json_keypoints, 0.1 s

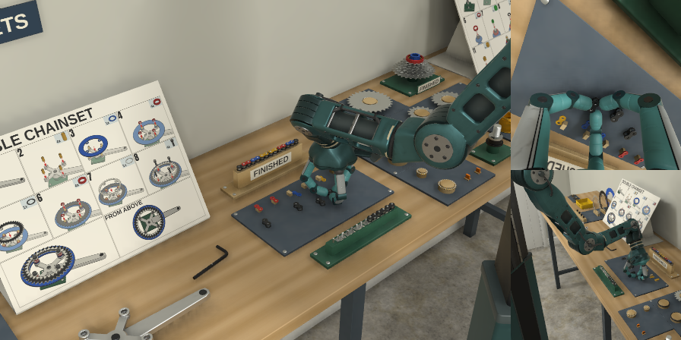R 337 328 -2, 0 0 -100, -75 66 0, 13, tips 0 -15 136, 13 7 135, -13 7 136. Base. Camera -808 364 843, 82 9 -56, 9 -100 -3
{"arm": {"points": [336.7, 327.6, 117.7, 349.2, 316.9, -2.3, 324.3, 338.6, -2.3], "thumb": [0.0, -15.2, 136.0], "index": [12.8, 7.4, 135.4], "middle": [-12.5, 7.2, 136.0]}, "base": [0.0, 0.0, 0.000]}

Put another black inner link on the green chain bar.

{"arm": {"points": [336.4, 327.7, 123.8, 347.9, 318.1, 3.8, 324.9, 337.6, 3.8], "thumb": [0.0, -13.5, 134.8], "index": [11.6, 6.9, 135.6], "middle": [-11.5, 6.8, 135.6]}, "base": [-0.3, 0.0, -0.001]}
